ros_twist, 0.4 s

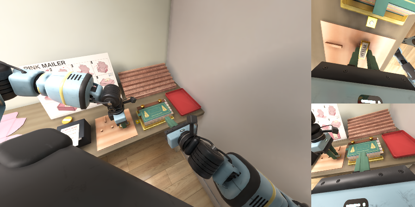R 463 76 128, 65 68 -34, 73 -68 2, 0. L 418 305 26, 0 0 -100, -68 -73 0, 23. Base. Head 22 47. Camera 200 30 515, 63 25 -73, 37 -93 0

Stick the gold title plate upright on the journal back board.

right_twist: {linear: {x: 0.000, y: 0.000, z: 0.000}, angular: {x: 0.00, y: 0.00, z: 0.00}}
right_gripper: {position: 0.000}
left_twist: {linear: {x: 0.010, y: -0.010, z: 0.076}, angular: {x: 0.00, y: 0.00, z: 0.00}}
left_gripper: {position: 0.000}
cmd_vel: {linear: {x: 0.000, y: 0.000}, angular: {z: 0.000}}
head: {pan: 0.00, tilt: 0.00}
